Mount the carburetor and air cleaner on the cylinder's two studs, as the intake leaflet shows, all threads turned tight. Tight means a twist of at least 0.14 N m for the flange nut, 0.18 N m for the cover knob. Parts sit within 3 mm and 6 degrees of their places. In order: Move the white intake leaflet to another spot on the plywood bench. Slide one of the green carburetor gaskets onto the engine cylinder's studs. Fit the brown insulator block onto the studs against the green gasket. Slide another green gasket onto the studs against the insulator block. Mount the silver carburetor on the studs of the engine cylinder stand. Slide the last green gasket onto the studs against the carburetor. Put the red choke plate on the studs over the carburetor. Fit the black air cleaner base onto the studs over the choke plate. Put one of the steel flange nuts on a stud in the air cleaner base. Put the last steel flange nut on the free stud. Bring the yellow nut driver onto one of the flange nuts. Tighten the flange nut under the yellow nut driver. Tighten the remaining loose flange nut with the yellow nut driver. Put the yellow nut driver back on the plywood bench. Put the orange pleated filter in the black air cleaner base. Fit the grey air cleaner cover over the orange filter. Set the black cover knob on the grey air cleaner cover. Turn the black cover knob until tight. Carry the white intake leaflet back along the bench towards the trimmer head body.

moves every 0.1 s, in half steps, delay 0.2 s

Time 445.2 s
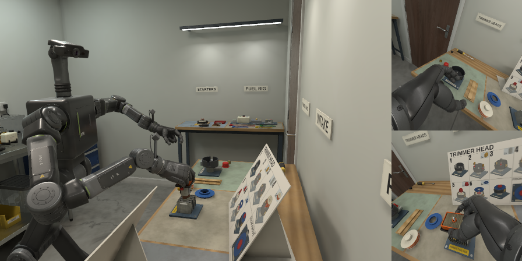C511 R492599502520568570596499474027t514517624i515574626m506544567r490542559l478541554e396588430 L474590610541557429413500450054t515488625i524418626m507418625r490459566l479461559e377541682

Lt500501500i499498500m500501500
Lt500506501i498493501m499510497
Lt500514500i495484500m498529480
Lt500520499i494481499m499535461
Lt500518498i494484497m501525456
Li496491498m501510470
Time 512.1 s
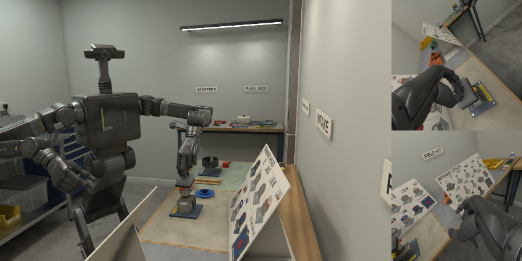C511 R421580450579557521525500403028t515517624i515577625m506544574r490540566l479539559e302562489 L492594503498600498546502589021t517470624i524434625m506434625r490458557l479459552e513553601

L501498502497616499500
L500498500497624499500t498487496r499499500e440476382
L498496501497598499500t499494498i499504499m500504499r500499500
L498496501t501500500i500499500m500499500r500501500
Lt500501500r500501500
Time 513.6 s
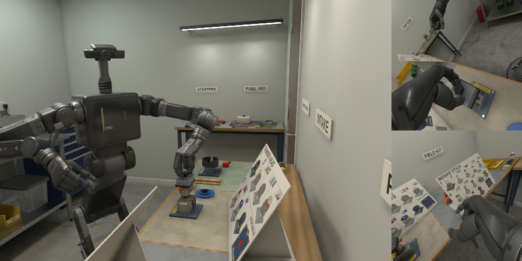C511 R421580450579557521526500403028t515517624i515577625m506544574r490540566l479539559e302562489 L493594503498600499563502578034t515478624i524429626m506429625r490460562l479461557e512551597

L498496501501404502500r500500502e509490529
L499500503502404504500r500500502e501510511
L499498503502400504500r500500502l500499501
L501498502502394504500
L501496502501388502500
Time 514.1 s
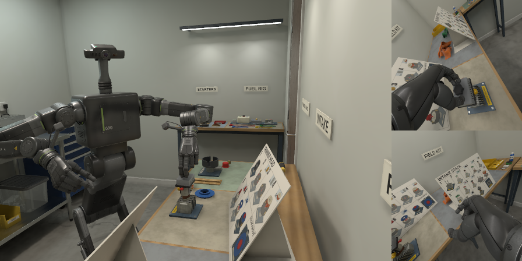C511 R421580450579557521526500403028t515517624i515577625m506544574r490540566l479539559e302561489 L492594503498600499489501599034t515478624i524429626m506429625r490460565l479461559e514551603

L500496500503382501500
L501498502504376503500t500498500i500503500m500502500e464498410
L503498501504374503500t500495500i500506500m500505500
L502498504504376503500i500506500e446496402
L500498504503414501500t500496500i500505500m500505500e459488429
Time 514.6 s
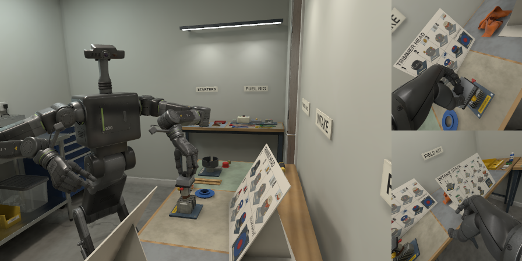C511 R421580450579557521525501403028t515517624i515577625m506544574r490540566l479539559e302562489 L492594503497600497408498539028t515475624i524433626m506432625r490460566l479461560e508551587

L500498504t500499500i500501500m500501500
Lt501493499i499504499m500503499r500500499l500500499
L502498504502506499500t501488497i499506498m500505498r500500497l501500497e502488499
L502498504500544500500t501492498i499504499m500503499
L502498504499586498500t500492498i499504499m500503499r500500497
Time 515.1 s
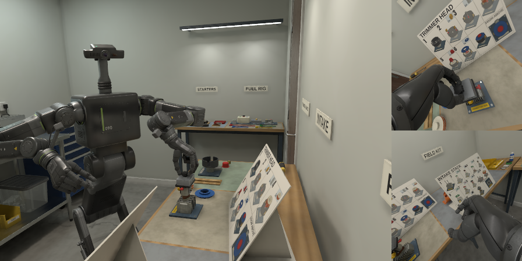C511 R421580450579557521525500403028t515517624i515577625m506544574r490540566l479539559e302562489 L492594503498600497401498514022t515473624i524436625m506435625r490460565l479461558e503549579

L502496504497618499500t500490498i499504499m500504499r500500497l500500498
L502498504496628497500t500488497i499505498m500504498l500500498
L502498504496626497500t500486496i499506498m500505498r500500497l500500498
L502498504496622497500t500484496i499507498m500506498r500500497l501499498
L501496502495612498500l500499498
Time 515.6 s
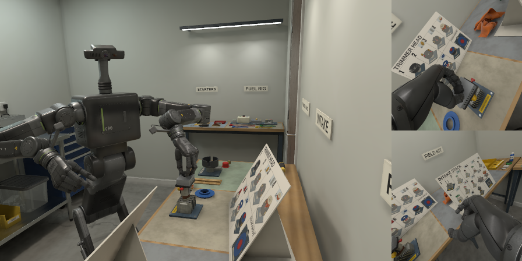C511 R421580450579557521526500403028t515517624i515577625m506544574r490540566l479539559e302562489 L492594503497600499444499583021t516472624i523436625m506435625r490460561l479461555e512549597

L501496502495604498500t499485496r500499497l500499498
L501496502495598498500m500507497l500499498
L503496501495596498500
L503496501496594500500r499499499l500499499
L500496500496598500500e484508454
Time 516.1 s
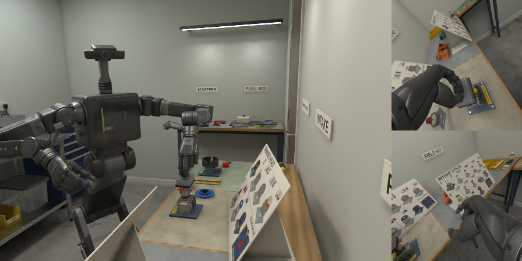C511 R421580450579557521526500403028t515517624i515577625m506544574r490540566l479539559e302562489 L492594503498600499525502597021t516472624i523436625m506435625r491459557l479459552e514551603

L500498500496604497500
L500496500496608497500t499486496r500498499
L500498500496616497500
L498496501497616499500e439478385
L498496501497582499500
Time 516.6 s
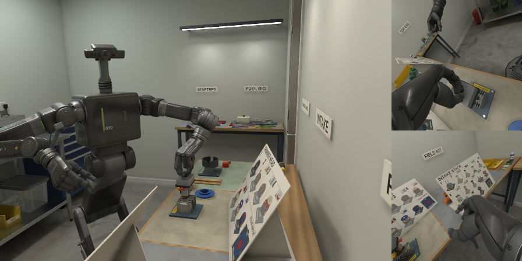C511 R421580450579557521525500403028t515517624i515577625m506544574r490540566l479539559e302561489 L493594503498600498593503537021t516472624i524436625m507435625r490457556l478458551e508552588

hold
L497496504500510500500
hold
Lt498485495
hold
